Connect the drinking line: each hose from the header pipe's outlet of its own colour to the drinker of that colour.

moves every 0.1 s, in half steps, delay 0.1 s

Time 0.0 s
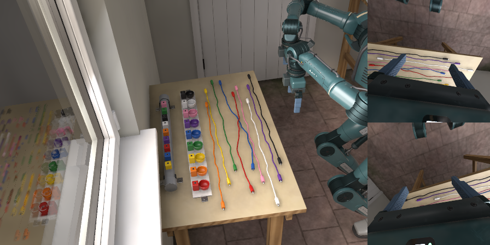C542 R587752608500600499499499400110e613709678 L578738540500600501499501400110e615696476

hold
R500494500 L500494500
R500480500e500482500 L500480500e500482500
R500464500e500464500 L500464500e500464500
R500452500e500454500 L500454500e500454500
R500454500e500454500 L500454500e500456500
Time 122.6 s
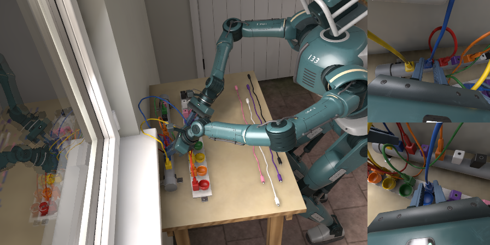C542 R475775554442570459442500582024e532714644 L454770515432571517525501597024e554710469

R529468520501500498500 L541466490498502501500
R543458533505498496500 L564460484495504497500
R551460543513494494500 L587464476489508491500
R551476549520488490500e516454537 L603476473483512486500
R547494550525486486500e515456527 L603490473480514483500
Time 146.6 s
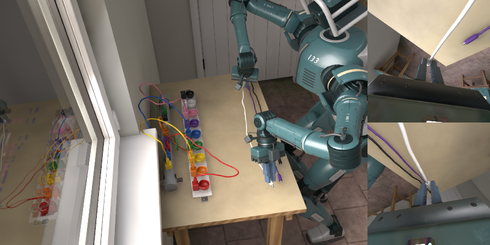C542 R536766612498593538404488525012e543683659 L543767473503589455585521548012e588700442

R446474550474520510500 L423476563519474521500
R444476549474520510500e561508584 L422478566519474521500
R443478547476518511500e557514570 L421482568519474521500
R442482543474518512500e552524561 L420484573521474521500
R443486540474520510500 L422488572521476521500
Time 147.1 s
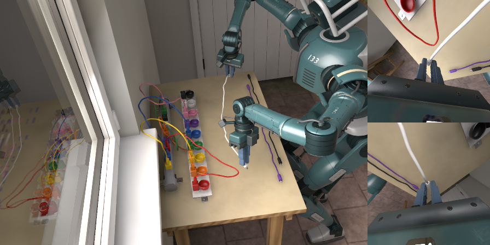C542 R521760625494599514411488545012e559686681 L522761491494595471565526571012e573695451

R444486542474520510500 L422488572520476523500
R443486540474518512500 L420488575520474523500
R442488537474518512500 L423488578519474521500
R444490528474520510500 L428490581519474521500e456496549
R447492510474520510500 L441494587520476523500e459496550
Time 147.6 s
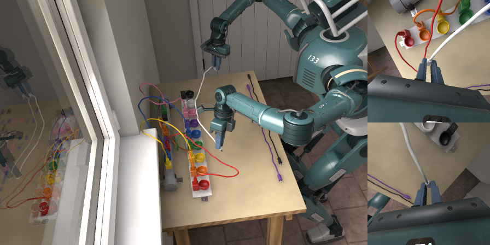C542 R506756635485599492422493562012e568694691 L501758511480597485540522589012e560695463

R450496494476520510500 L453496594520476523500
R451498484476520511500 L462498602519474521500
R451498477474520512500 L465500605519474521500
R453498475472518513500 L468500606520474523500
R453502475474518512500 L467498604520476523500
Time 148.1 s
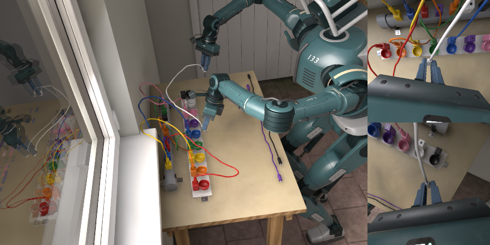C542 R492755631472592472435503576012e567697691 L490757539463593494514512598012e550696479

R455508470477516515500 L462500600518480524500
R458516465479512521500 L455502593515484527500e474506573
R463526461485508526500e490508495 L444506578509488531500e479508569
R469532459490506528500 L431512555506492532500e483518560
R469534455492504528500 L417518530505496530500e486526548
